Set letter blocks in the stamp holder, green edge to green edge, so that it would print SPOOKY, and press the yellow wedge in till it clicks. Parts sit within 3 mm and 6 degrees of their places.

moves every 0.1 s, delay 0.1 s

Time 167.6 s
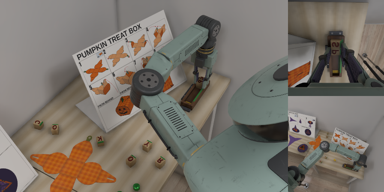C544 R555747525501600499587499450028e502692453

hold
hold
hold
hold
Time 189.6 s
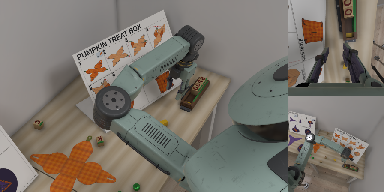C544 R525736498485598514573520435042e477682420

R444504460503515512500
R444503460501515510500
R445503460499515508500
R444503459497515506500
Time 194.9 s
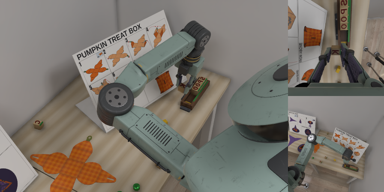C544 R538734505494599511584511447028e483684431

R509520505e507507511
R500510500
hold
hold
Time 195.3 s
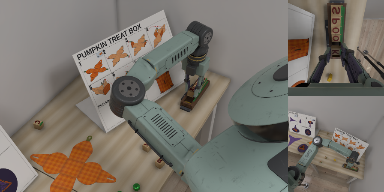C544 R545743509500600501587500450028e488687438

hold
R500501499499500500500
R501503498499501500500
R502504497
R501504498
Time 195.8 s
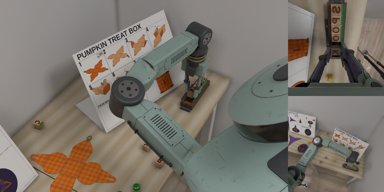C544 R545743508500600500587500450028e488687439

R500503500
R499503501
R499502501
R499503500500501500500
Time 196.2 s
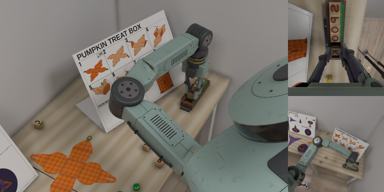C544 R545745508500600500586500450028e488688439

R500505500500502500500
R501506500500502500500
R501505501500502500500
R502503502
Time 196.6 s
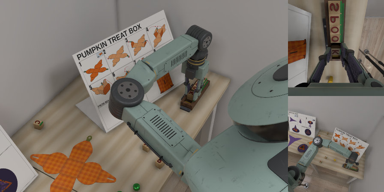C544 R545746508500600500585500448028e487689439

R502502504500500500500
R503501506500499500500
R503501507
R502501506500498500500
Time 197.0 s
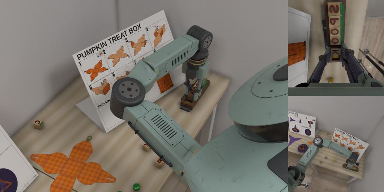C544 R546747510500600499585500448028e489689441

R502501505
hold
hold
hold
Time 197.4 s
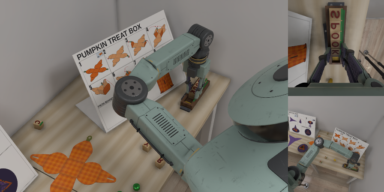C544 R546747511500600499586500449028e490689442

R500501501500499500514
hold
hold
hold
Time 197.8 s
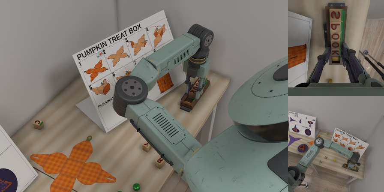C544 R547747512500600499586500450040e490689442

hold
hold
R499496499
R499483499501499500500
R496472494502494501500
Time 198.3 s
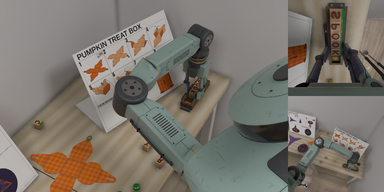C544 R546747511500600499587500450042e490689442

R486471479504486502500
R475478464507478503500
R468491456509472504500e468486449
R467499453510468503500e466501448
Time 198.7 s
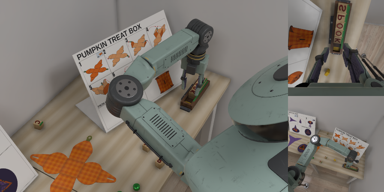C544 R541737504497600505594505466042e485681432

R468503454510467502500e470504448
R469503456510466500500e476499445
R469503455510465499500e480496441
R469503456509465497500
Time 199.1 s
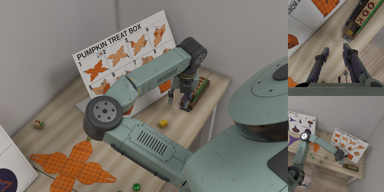C544 R528737485489598517599509513042e473681409

R468504454507465495500
R467504452505467493500
R467503451504469493500
R468503453503473494500
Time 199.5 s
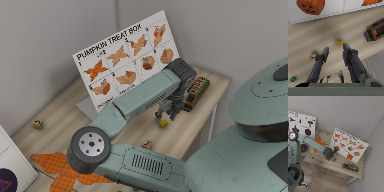C544 R514738463485596522578498562042e467682375

R473503461501480495500
R479502471501487497500
R490501485500494499500
R497501495
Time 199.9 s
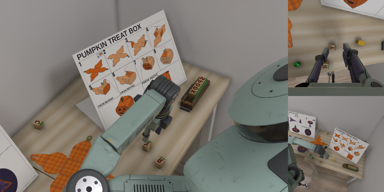C544 R504739450486597522560491579042e468686358

hold
R500500500499500500500
hold
hold
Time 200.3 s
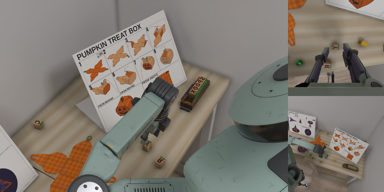C544 R504739448485597521559492580042e469686357

R499507502495500497500
R498514503490500493500
R497520505486500490500
R497522504485500489500
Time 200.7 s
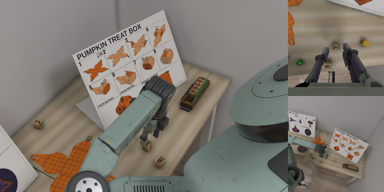C544 R503742449490598514558494581042e468686360

R498520502489500493500
R500515501e496510509
R500508500e498507502
hold
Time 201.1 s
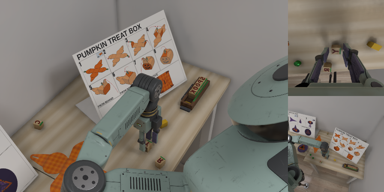C544 R503750450500600499558500581042e465690368

hold
R500500500
R500500500500500500483
hold
hold
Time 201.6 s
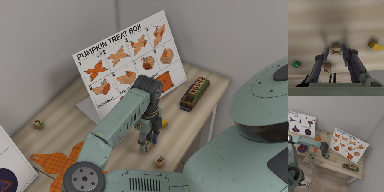C544 R503750450500600500558500581041e465691368

hold
hold
R500500500500500500494
hold
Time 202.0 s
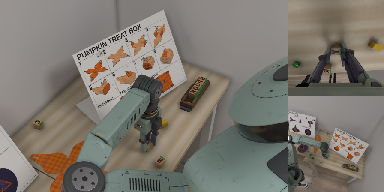C544 R503750450500600500558500581028e465691368

hold
R500498500501500500500
R500486500503501500500
R501473502506504502500
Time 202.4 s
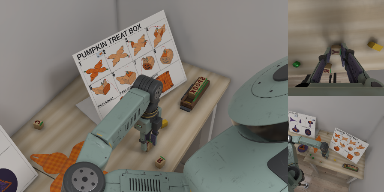C544 R503750450500600500558500581028e465691368

R506463509513511505500
R512462518520518509500
R521471530521524511500
R528483539517528513500
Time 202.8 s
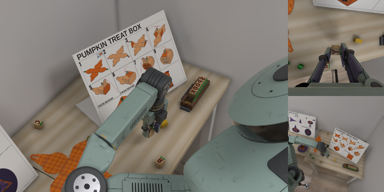C544 R506735455493597521572490569028e467688363

R532493544511531513500
R532497544505533514500
R532499542501533514500
R532500541498533513500
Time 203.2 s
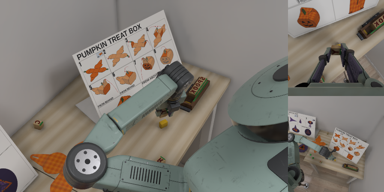C544 R518732472488592537595500530028e466685378

R532500542494533511500
R532501542490533510500e517495566
R532502541485531506500
R533505540480529502500
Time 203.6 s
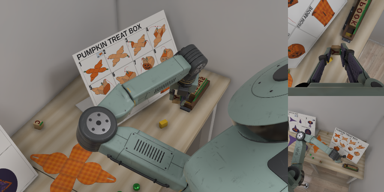C544 R531732489491594532597515483028e471681403

R529515535477524498500
R525524529477519496500
R515524518485512497500
R505517506
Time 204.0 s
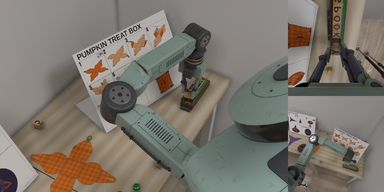C544 R542740503500600500586500450028e484686434

R500508500
hold
R500500500
hold
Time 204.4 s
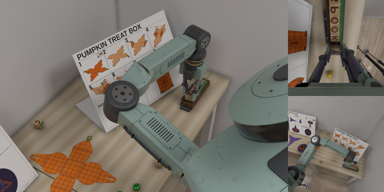C544 R542742503500600501586500449028e484687434

R500500500
R500502500
R500505500499499499500
R500506500
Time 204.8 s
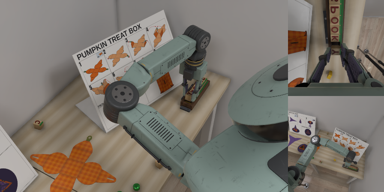C544 R542743503500600501586500449028e484687434

R500505500
R499503501
R498502501
R498503501500501500500
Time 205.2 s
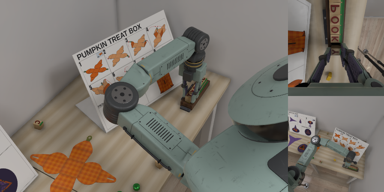C544 R542745503501600500587499450028e484689434

R499504500500502500500
R500505500500502501500
R501505500500502501500
R502504502
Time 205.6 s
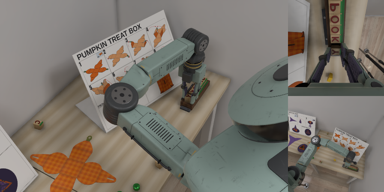C544 R542747504500600500585500448028e484690435

R502502503
R503501505
R503500506500499500500
R503500506500498500500
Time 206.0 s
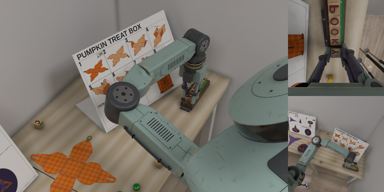C544 R543747505500600499585500448028e484690436

R502501505500498500500
hold
R500500502501499500500
hold
